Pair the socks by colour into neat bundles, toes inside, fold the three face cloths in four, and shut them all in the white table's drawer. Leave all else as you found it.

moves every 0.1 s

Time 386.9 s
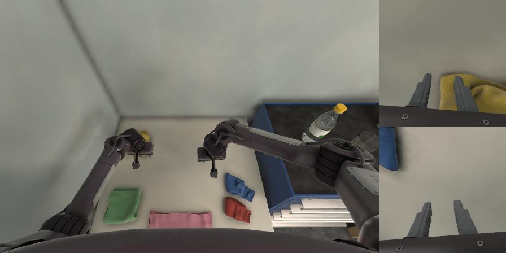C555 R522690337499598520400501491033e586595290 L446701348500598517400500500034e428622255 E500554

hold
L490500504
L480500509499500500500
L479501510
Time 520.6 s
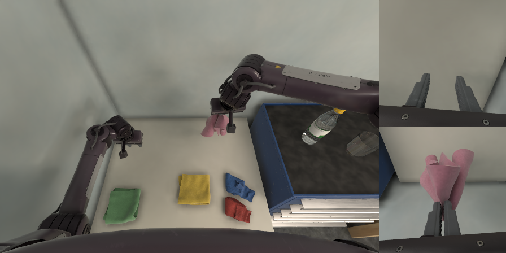C555 R532638364501590544400504492004e596558300 L436686354499598521400499500039e428621256 E500554

hold
hold
hold
hold
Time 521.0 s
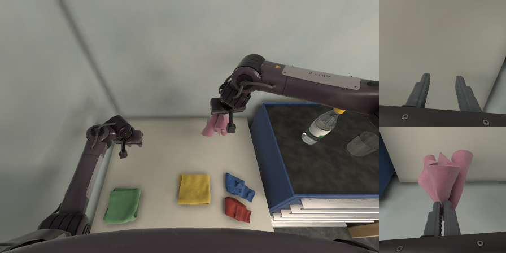C555 R532638364501590544400504492004e596558300 L436686354499598521400499500039e428621256 E500554

hold
hold
hold
hold
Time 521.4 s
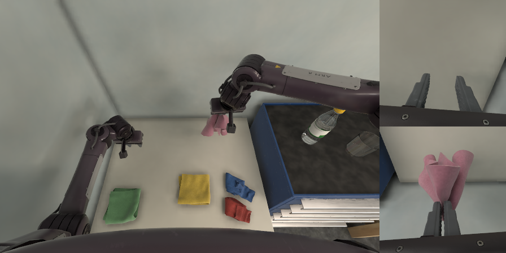C555 R532638364501590544400504492004e596558300 L436686354499598521400499500039e428621256 E500554

hold
hold
hold
hold
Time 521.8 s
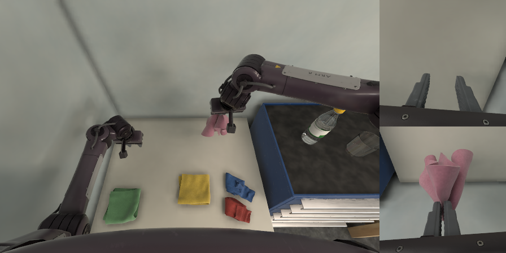C555 R532638364501590544400504492004e596558300 L436686354499598521400499500039e428621256 E500554

hold
hold
hold
hold
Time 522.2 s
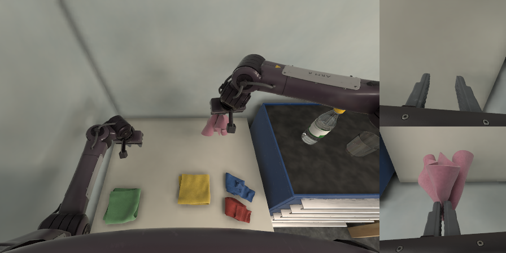C555 R532638364501590544400504492004e596558300 L436686354499598521400499500039e428621256 E500554

hold
L515500489499500500507
L531502479497500500514
L537503475496500500500
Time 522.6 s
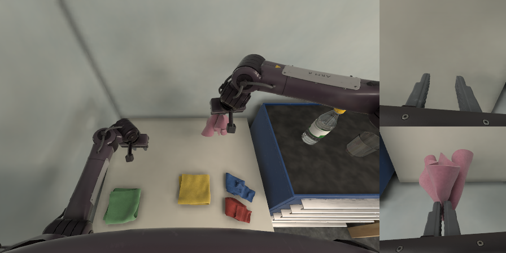C555 R533638364501590544400505492004e597558300 L445687348500598518400500500039e431623253 E500554

L535503476496500500520
L534504477496500500500
L534504477496500500507
L533504478496500500500
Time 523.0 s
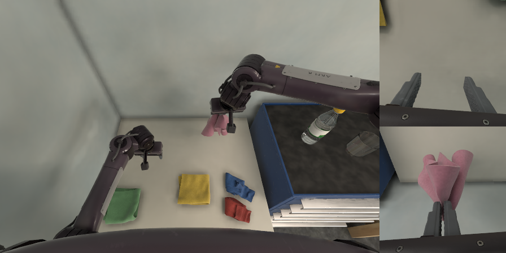C555 R532638364501590544400504492004e596558300 L460689339499599512400499500065e435625249 E500554

L532504478496500500503
L534504477497500500500
L534505477497500500500
L536505477497500500500
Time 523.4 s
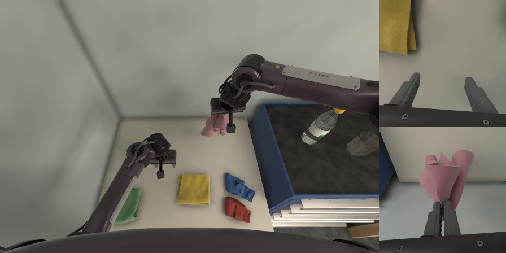C555 R532638364501590544400504492004e596558300 L475691329499600507400499500068e439626245 E500554

L538505476497500500505
L538506476497500500500
L537506476497500500500
L535506477497500500500
